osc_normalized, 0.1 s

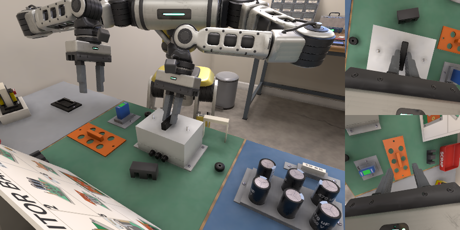R 399 -175 163, 36 5 -93, 89 -33 33, 45. L 417 53 101, 40 -13 -91, -33 -95 -1, 13. Base. Camera 863 171 408, -82 -20 -54, -22 97 -2

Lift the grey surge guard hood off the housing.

[0.000, 0.000, 0.000, 0.000, 0.000, 0.000, 0.18, -0.001, 0.001, 0.063, 0.000, 0.000, 0.000, 1.00, 0.000, 0.000, 0.000]
